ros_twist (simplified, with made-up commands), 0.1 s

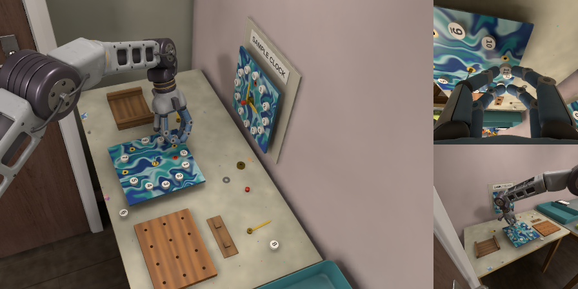R 904 349 883, 8 -37 -92, 98 20 0, 18, tips 18 -17 146, 18 17 146, -18 8 144, -18 -8 144. Base. Camera 630 -412 1723, 32 60 -73, 91 -40 7

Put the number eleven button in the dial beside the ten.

twist: {linear: {x: -0.001, y: -0.010, z: -0.020}, angular: {x: 0.00, y: 0.00, z: 0.00}}
gripper: {position: 0.003}
thumb: {thumb_x: 0.000, thumb_y: 0.000, thumb_z: 0.000}
index: {index_x: 0.000, index_y: 0.000, index_z: 0.000}
middle: {middle_x: 0.000, middle_y: 0.000, middle_z: 0.000}
ring: {ring_x: 0.000, ring_y: 0.000, ring_z: 0.000}
cmd_vel: {linear: {x: 0.000, y: 0.000}, angular: {z: 0.00}}
